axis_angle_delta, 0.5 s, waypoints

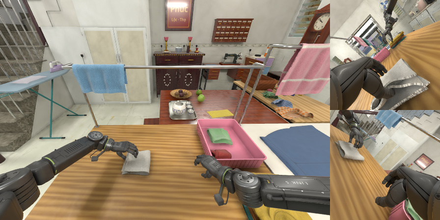R 454 -154 880, 36 19 -91, 81 43 41, 36, tips 13 15 105, 18 63 105, 3 63 105, -11 64 102, -23 65 91. L 550 180 829, 0 -45 -89, 0 89 -45, 44, tips 12 -11 105, 17 -68 105, 3 -68 105, -11 -67 102, -23 -70 92. Base. Head 0 32. Camera 143 0 1380, 85 0 -53, 0 -100 0

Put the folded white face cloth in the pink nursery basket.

right rotation: 0.48 -0.18 -0.86 0.1; gripper: 3.5; thumb: 0.0 0.0 0.0; index: 0.0 0.0 0.0; middle: 0.0 0.0 0.0; ring: 0.0 0.0 0.0; little: 0.0 0.0 0.0
left position: -0.1 0.4 0.5; thumb: 0.0 0.0 0.0; index: 0.0 0.0 0.0; middle: 0.0 -0.1 0.1; ring: 0.0 0.0 0.0; little: 0.0 0.0 0.0
base: 0.0 0.0 0.0
head: 0.0 0.1
